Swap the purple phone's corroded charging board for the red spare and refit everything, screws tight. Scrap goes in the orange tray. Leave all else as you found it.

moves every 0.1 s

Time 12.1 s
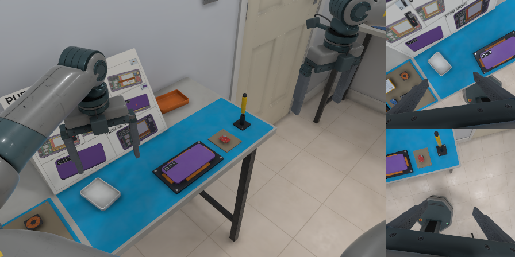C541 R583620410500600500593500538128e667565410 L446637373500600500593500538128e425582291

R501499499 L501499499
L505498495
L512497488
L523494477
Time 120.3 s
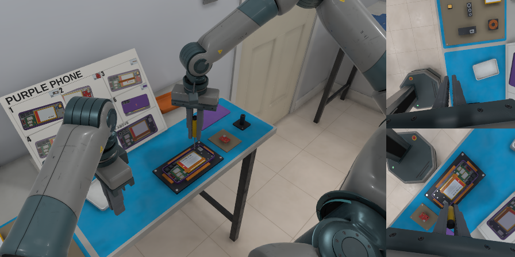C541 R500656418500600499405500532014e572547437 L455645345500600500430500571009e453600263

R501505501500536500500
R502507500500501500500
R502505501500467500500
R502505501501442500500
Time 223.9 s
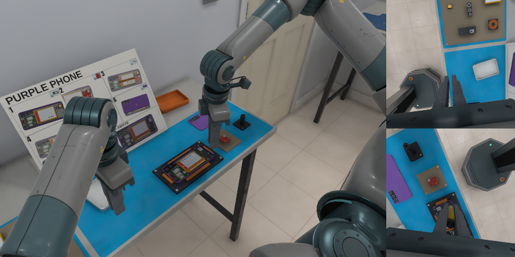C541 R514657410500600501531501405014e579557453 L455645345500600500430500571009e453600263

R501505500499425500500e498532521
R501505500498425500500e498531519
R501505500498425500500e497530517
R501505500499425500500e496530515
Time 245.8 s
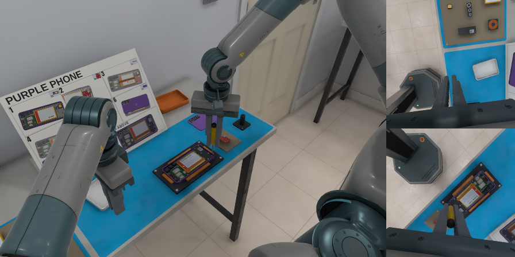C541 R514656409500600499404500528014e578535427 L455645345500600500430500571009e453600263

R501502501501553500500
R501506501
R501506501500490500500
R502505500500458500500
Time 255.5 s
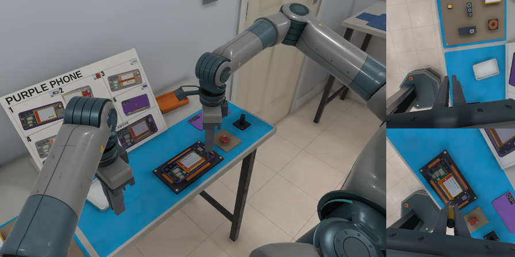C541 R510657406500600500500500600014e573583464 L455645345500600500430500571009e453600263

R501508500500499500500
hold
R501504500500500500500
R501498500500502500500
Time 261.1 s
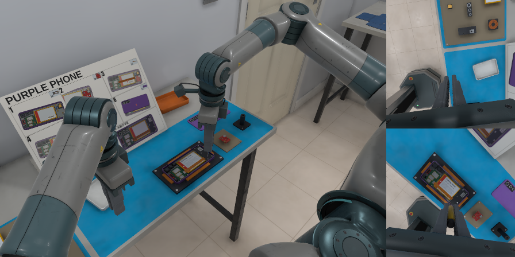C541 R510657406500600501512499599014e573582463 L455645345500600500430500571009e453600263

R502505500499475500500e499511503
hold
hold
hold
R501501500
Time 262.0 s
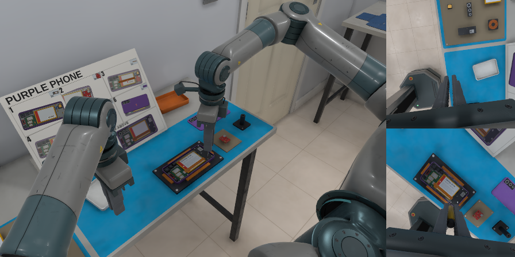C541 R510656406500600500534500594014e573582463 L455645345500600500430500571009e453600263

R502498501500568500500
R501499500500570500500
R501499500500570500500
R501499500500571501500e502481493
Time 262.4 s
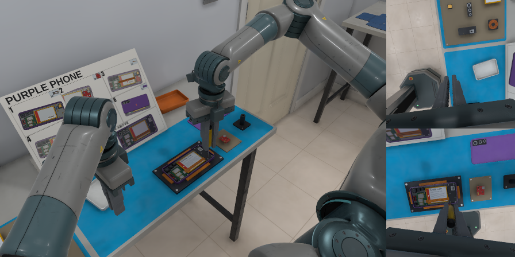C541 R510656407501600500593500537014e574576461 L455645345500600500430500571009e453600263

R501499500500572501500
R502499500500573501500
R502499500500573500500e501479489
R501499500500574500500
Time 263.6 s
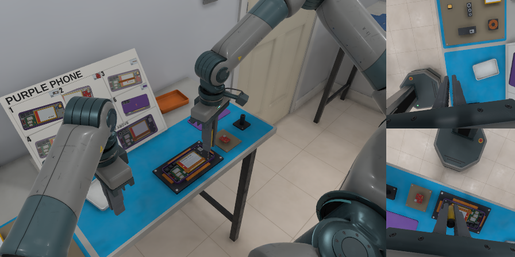C541 R510656407500600500434500425014e576550445 L455645345500600500430500571009e453600263

R501498500500573500500
R501499500500573500500
R502499500500573500500
R502499500500574500500
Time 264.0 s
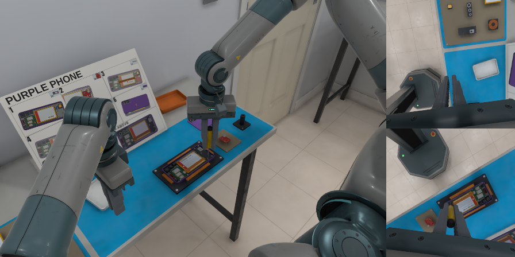C541 R510656406500600499400500504014e576541434 L455645345500600500430500571009e453600263

R502499500501573500500
R501502500501556500500
R501505500
R501506501500493500500
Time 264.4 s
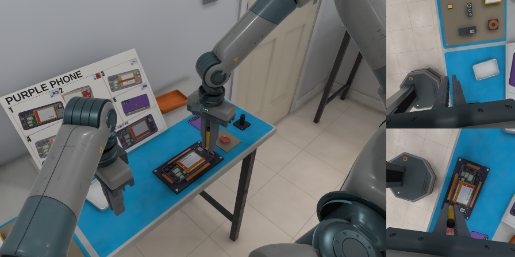C541 R510657406500600500419500559014e574535422 L455645344500600500430500571009e453600263

R501505501500460500500
R501505501500438500500
R501505501499428500500
R501505501499425500500
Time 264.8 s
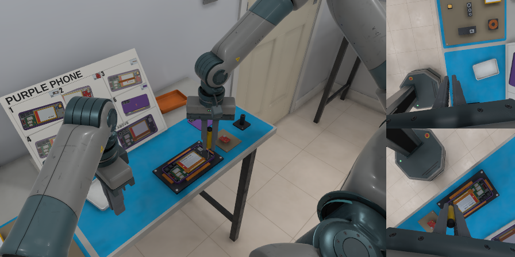C541 R510657406501600501400501493014e575540431 L455645345500600500430500571009e453600263

R501505501499425500500
R501505500499425500500e499531536
R501505500499425500500e499532534
R501505500499424500500e498533531
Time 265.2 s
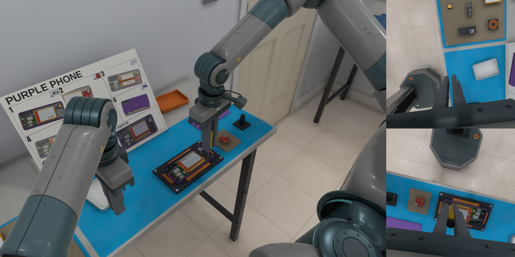C541 R510657406501600501443501418014e575549443 L455645345500600500430500571009e453600263

R501505500499424500500e498534530
R501505500498425500500e498534528
R501505500498425500500e498533525
R501505500498425500500
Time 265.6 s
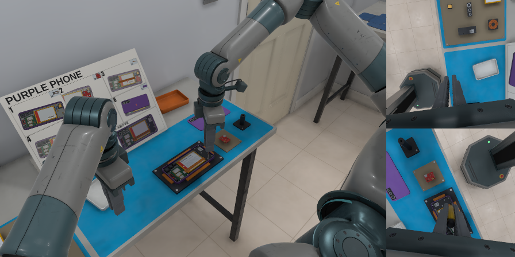C541 R510657407500600501528501404014e575558452 L455645345500600500430500571009e453600263

R501505500499424500500
R501505500499424500500
R502505500499425500500e497530516
R502505500499426500500e497528514
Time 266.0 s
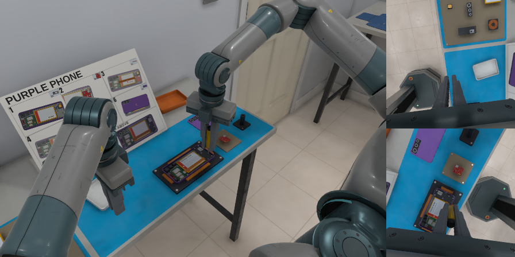C541 R510657407500600501593501462014e574567457 L455645345500600500430500571009e453600263

R502505500499427499500e497527512
R501505500499428499500e496528511
R501505500499428499500e496527510
R502505500499428499500e497527510
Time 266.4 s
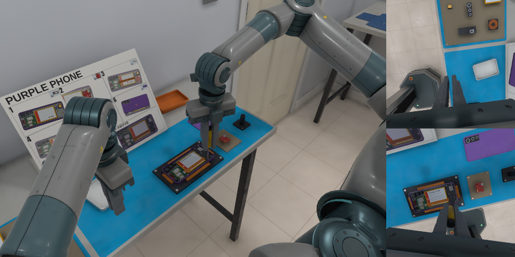C541 R510657407500600501589500546014e574574461 L455645345500600500430500571009e453600263

R502505500499428499500e497525508
R502505500499428499500e497524507
R502505500499428499500e497524507
R502505500500437500500e497520505
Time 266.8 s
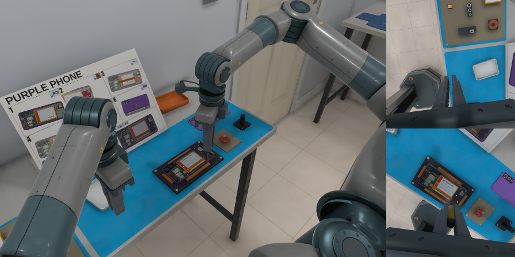C541 R510657406500600500524500597014e573581463 L455645345500600500430500571009e453600263

R502505500500459500500
hold
hold
hold
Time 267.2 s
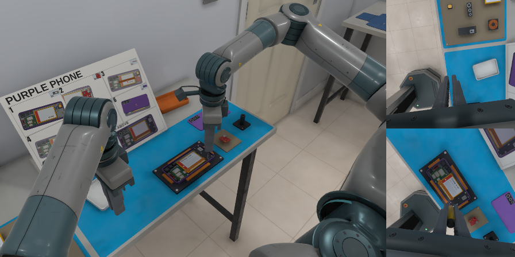C541 R510657406499600501500499600014e573583463 L455645345500600500430500571009e453600263

hold
R502501501
R502497501499505500500
R502496501499525500500
R502496501500547500500e501489497
R501497500500562500500e501484495
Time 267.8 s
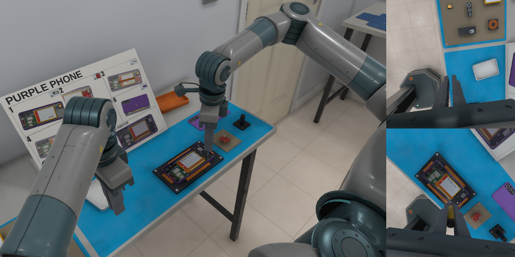C541 R510656407500600500525500597014e574582463 L455645345500600500430500571009e453600263

R501498500500568500500
R501499500499570500500
R501499500500570500500e502483494
R501499500500571500500
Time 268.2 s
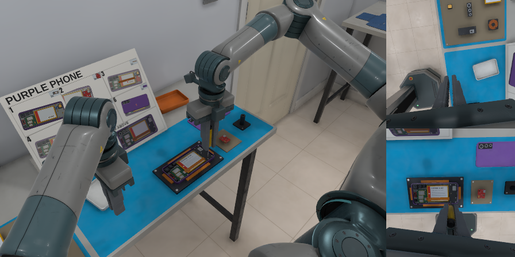C541 R510656407500600500588500547014e574575461 L455645345500600500430500571009e453600263

R501499500500572501500e502478491
R502499500500573501500
R502499500500573501500
R502499500500573500500e501478487
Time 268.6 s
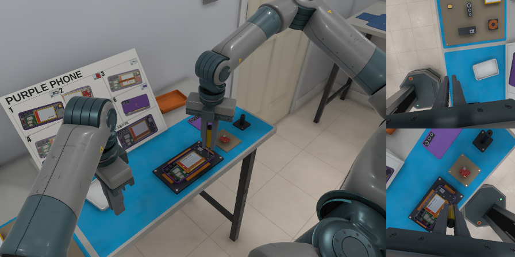C541 R510656407500600500593500462014e575568458 L455645345500600500430500571009e453600263

R501499500500574500500
R501499500500574500500
R501499500500574501500e501475482
R502499500500573501500
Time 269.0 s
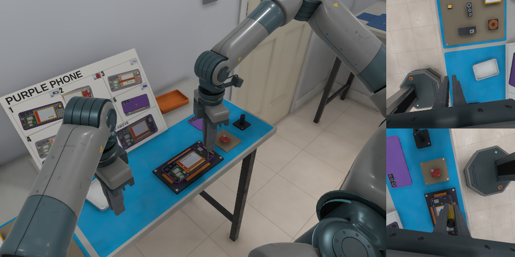C541 R510656406500600500528500404014e576559453 L455645345500600500430500571009e453600263

R502499500500573501500
R502499500500573500500e499474475
R501499500500574500500
R501498500500574500500
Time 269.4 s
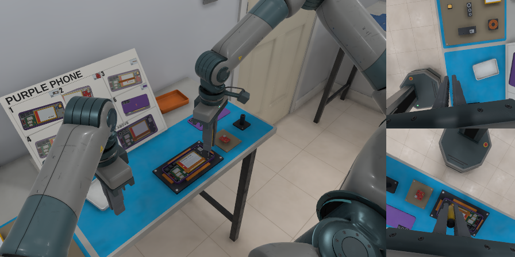C541 R510656407500600500443500418014e576549444 L455645345500600500430500571009e453600263

R501499500500574500500
R501499500500573500500e497474464
R501499500500573500500
R501499500500573500500
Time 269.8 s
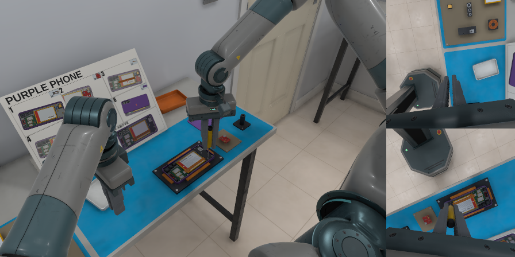C541 R510656406500600500400500493014e576539432 L455645345500600500430500571009e453600263

R501499500500573500500
R501502501500556500500
R501505501
R502506500500493500500
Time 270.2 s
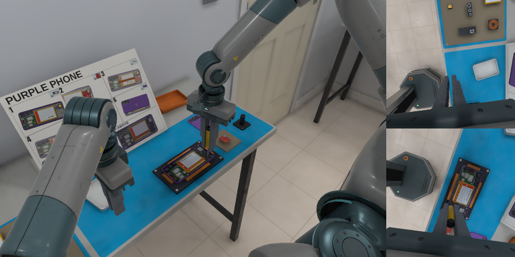C541 R510657406500600500419500559014e574534421 L455645344500600500430500571009e453600263

R502505500500460500500
R502505500500438500500
R502505501500428500500
R502505501500426500500
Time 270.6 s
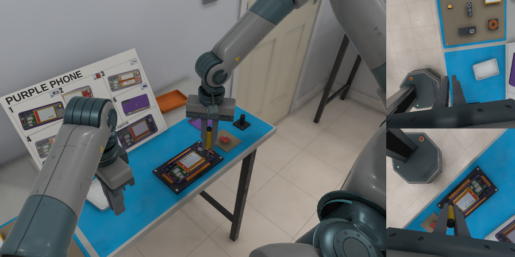C541 R510657406500600501400500504014e575538430 L455645345500600500430500571009e453600263

R502505501499425500500
R502505501499425500500
R501505501499424500500
R501505500499424500500
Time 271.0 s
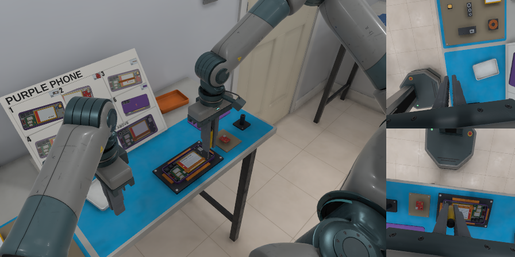C541 R510657406500600500434500425014e576548443 L455645345500600500430500571009e453600263

R501505500500424500500e497533528
R501505500499425500500e497532524
R501505500499425500500
R501505500499425500500
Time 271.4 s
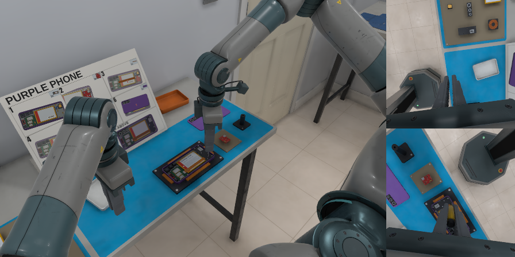C541 R510657406500600501517501402014e575558451 L455645345500600500430500571009e453600263

R501505500499425500500
R501505500499425500500e497531519
R501505500498425500500e498529517
R501505500499424500500e498528515
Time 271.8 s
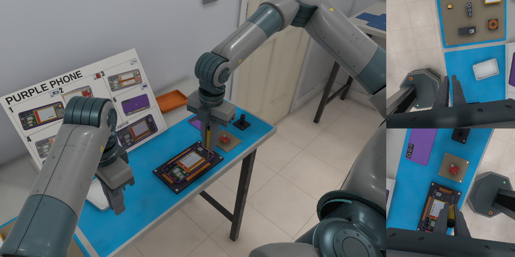C541 R510657407500600501588500452014e575567457 L455645345500600500430500571009e453600263

R501505500499424500500e497529513
R501505500499425500500e497528512
R501505500499427500500e497527511
R501505500499428500500e497526510
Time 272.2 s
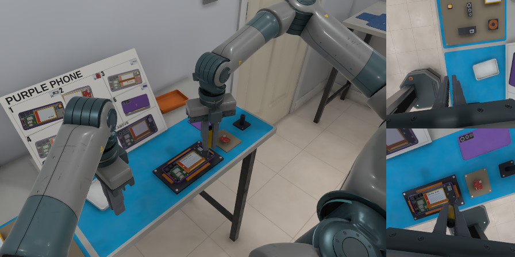C541 R510657407500600501593500538014e574574461 L455645345500600500430500571009e453600263

R501505500499428500500e496525508
R501505500499428499500e496525507
R501505500499428499500e497524507
R501505500499439500500
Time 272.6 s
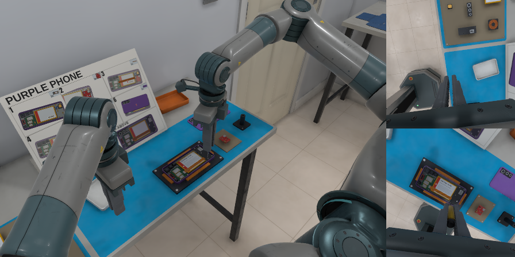C541 R510657407500600501532499595014e573580463 L455645345500600500430500571009e453600263

R502505500499462500500
R502505500499483500500
hold
hold
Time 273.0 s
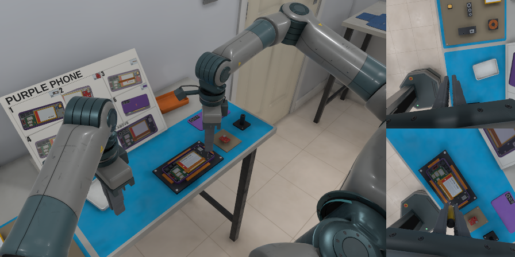C541 R510657407500600500500500600014e573583464 L455645345500600500430500571009e453600263

hold
R502500500
R502497500499505500500
R502496500500524500500
R501496500500547500500e500489496
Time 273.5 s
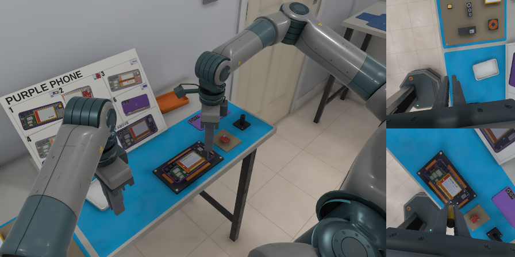C541 R510656407500600500516500599014e573582464 L455645345500600500430500571009e453600263

R501497500500562500500e501482494
R501498500500568501500
R501499500500570501500
R501499500500570500500
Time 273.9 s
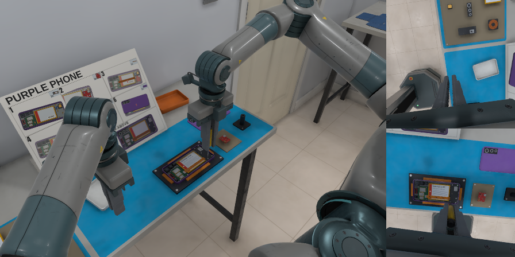C541 R510656406500600500583500556014e574576462 L455645345500600500430500571009e453600263

R502499500499571500500e501482492
R502499500500572500500
R502499500500573501500
R501499500500573501500e502479489
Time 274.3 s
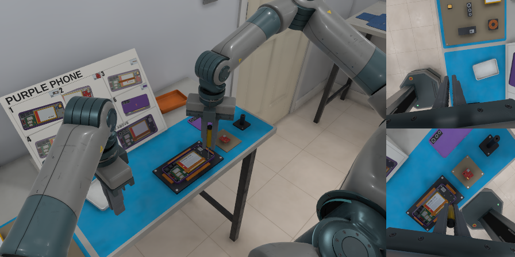C541 R510656406500600500596500473014e575569459 L455645345500600500430500571009e453600263

R501499500500574500500
R501499501500574500500
R501499500500574500500e501475483
R502499500500573501500
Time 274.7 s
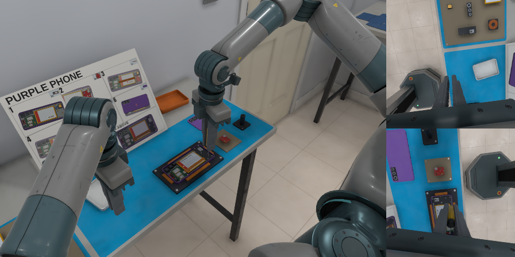C541 R510656407500600500539500408014e576561454 L455645345500600500430500571009e453600263

R502499500500573501500
R502499500500573500500e500474477
R501499500500574500500
R501499500500574500500
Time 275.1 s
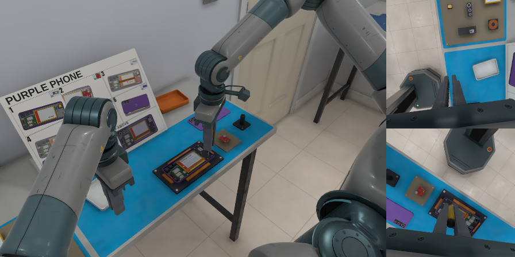C541 R510656406500600500453500412014e576551446 L455645345500600500430500571009e453600263

R501499500500574500500
R502499500500573500500
R501499500500573500500
R501499500500573500500e496475459
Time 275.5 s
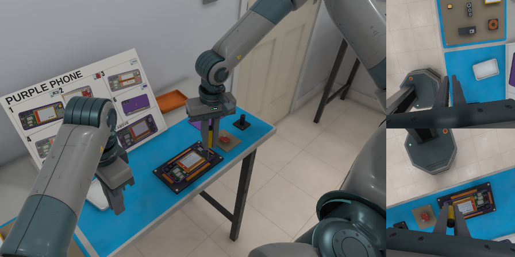C541 R510656406500600499402500481014e576541435 L455645345500600500430500571009e453600263

R501499500500574500500
R501499500500573500500
R502501501500556500500
R502505501
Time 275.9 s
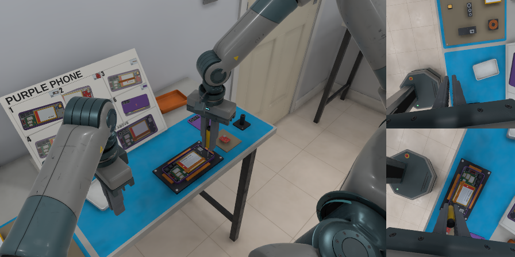C541 R510656406500600500418500557014e575534420 L455645344500600500430500571009e453600263

R502506501500493500500
R501505500500460500500e497520534
R501505500500438500500e499529550
R501505500500428500500e500534554
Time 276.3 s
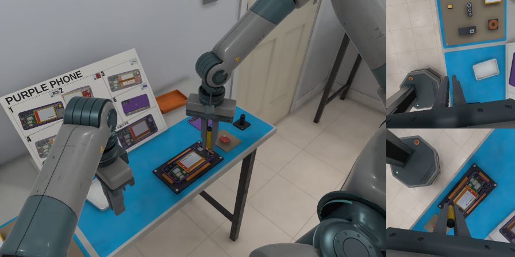C541 R510657406500600501401500515014e575537427 L455645345500600500430500571009e453600263

R501505500499426500500e500535549
R501505500499425500500e499534543
R501505500499425500500e498534539
R501505500499424500500e498535536
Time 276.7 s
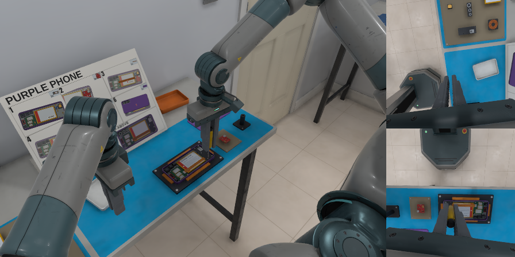C541 R510657407500600501426501433014e575546441 L455645345500600500430500571009e453600263

R501505500499424500500e498535533
R501505500499424500500e498535530
R501505500499425500500e497535527
R501505500499425500500e497534524
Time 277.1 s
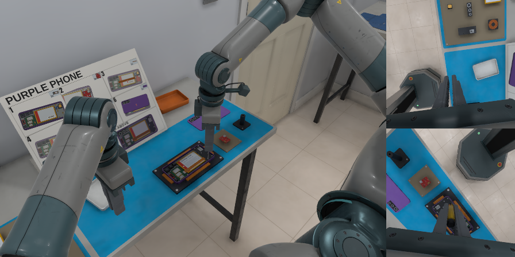C541 R510657407500600501506501400014e575556450 L455645345500600500430500571009e453600263

R501505500499425499500e497532521
R501505500499425499500e497532519
R501505500499425500500e497531518
R502505500499425500500e497531516
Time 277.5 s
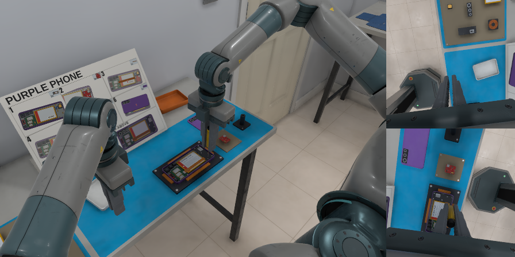C541 R510657407500600501582501442014e575565456 L455645345500600500430500571009e453600263

R502505500499425500500e496530514
R501505500499426500500e496529512
R501505500499428499500e496527511
R501505500499428499500e497526510
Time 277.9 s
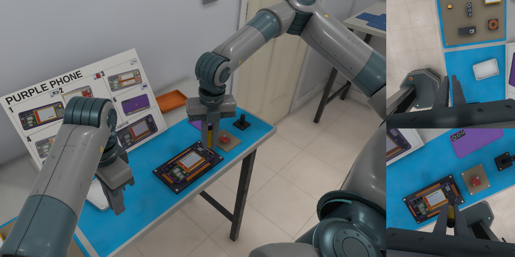C541 R510656407500600501597500526014e574573460 L455645345500600500430500571009e453600263

R501505500499428500500e497525509
R501505500499428500500
R501505500499429500500
R501505500499429500500
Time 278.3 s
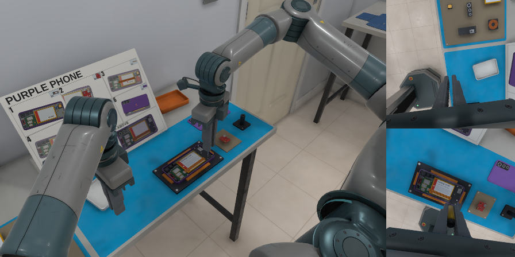C541 R510656407500600501544500590014e573580463 L455645345500600500430500571009e453600263

R501505500499437500500e497520505
R501505500499459500500
hold
R501505500500494500500
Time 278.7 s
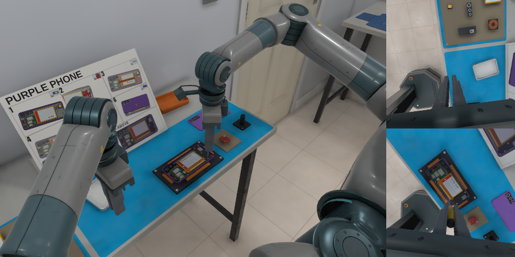C541 R510656407500600500500500600014e573583464 L455645345500600500430500571009e453600263

hold
hold
R501500500499500500500
R501497500499505500500
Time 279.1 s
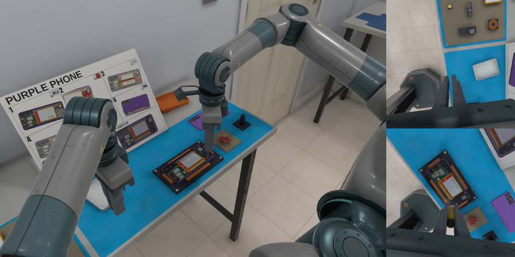C541 R510656407500600501500499600014e573583463 L455645345500600500430500571009e453600263

R501496500499525501500
R501496500500547501500
R502497500500562501500e503486497
R502498500500568500500
